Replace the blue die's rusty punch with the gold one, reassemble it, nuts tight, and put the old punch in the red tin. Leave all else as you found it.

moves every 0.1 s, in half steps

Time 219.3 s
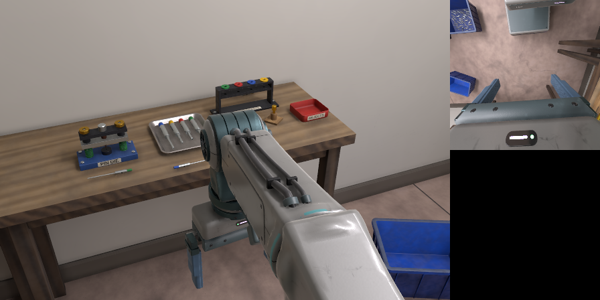C534 R500635369500600501409500458110e524573284

hold
B503500497
B510500490
B521500478
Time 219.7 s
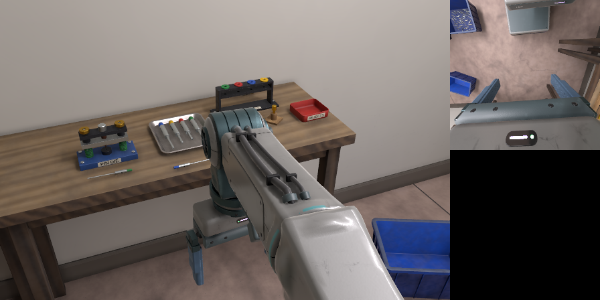C534 R501635371500600501408500460110e523573285

B532499466
R500502503 B541498455
B549497447
R502500501 B557497441
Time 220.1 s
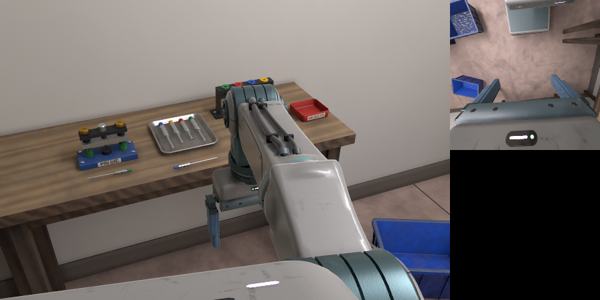C534 R508635391500600501404500473110e519573301

B563496436
B568496431
R502500501 B570495427
B571495427
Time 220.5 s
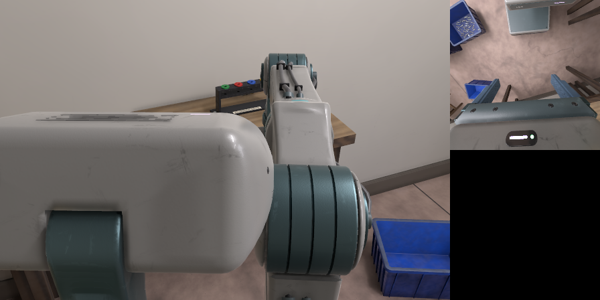C534 R524635420500600501400500493110e517573328

B570495427
B569495431
B565496434
B559496440
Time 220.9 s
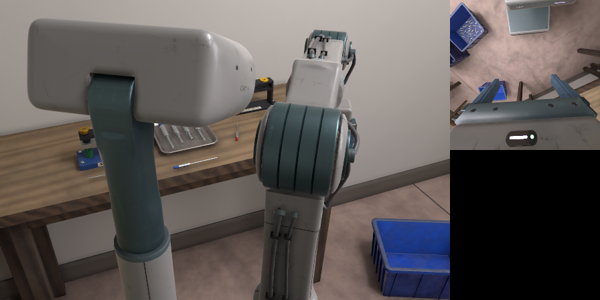C534 R546635445500600501401500513110e520573357

B552497447
B544498455
B535498466
B525499475
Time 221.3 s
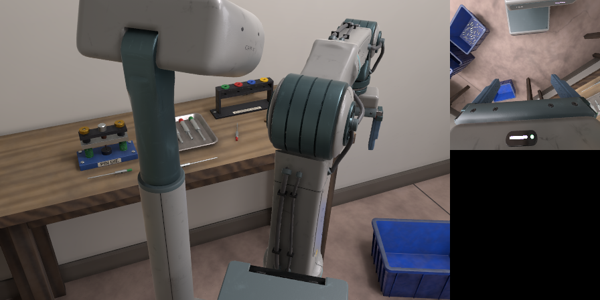C534 R561635457500600501403500525110e525573375

B515499486
R497500498 B507499496
B507499503
B516499509
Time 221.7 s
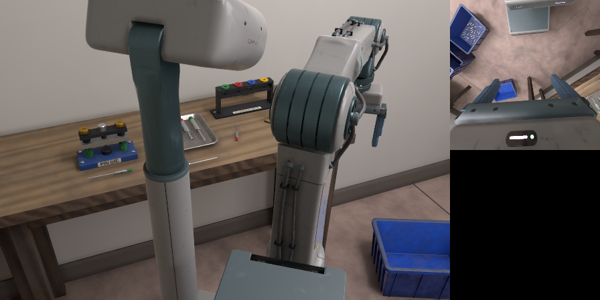C534 R563635460500600501403500526110e527573380

R502500504 B528500517
B539500527
R499500502 B547501535
B555502539
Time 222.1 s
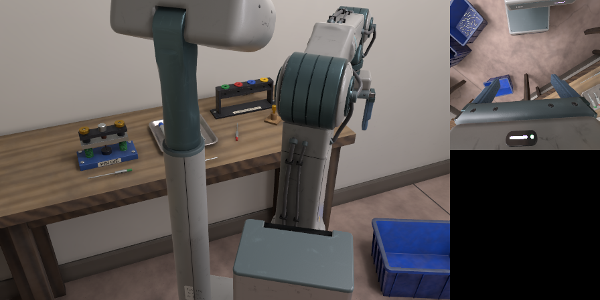C534 R561635479500600501402500520110e529573394

B561502543
B566503545
B570503547
R499500502 B572504548
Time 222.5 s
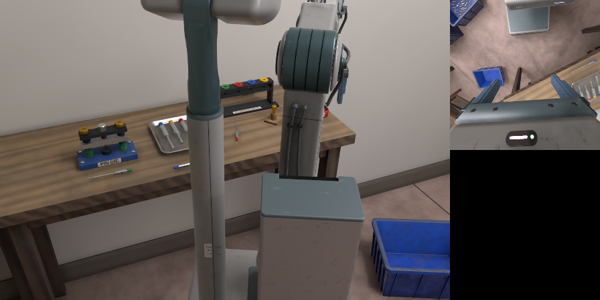C534 R552635510500600501400500508110e532573421

B572504546
B570504546
B567504542
B562503538
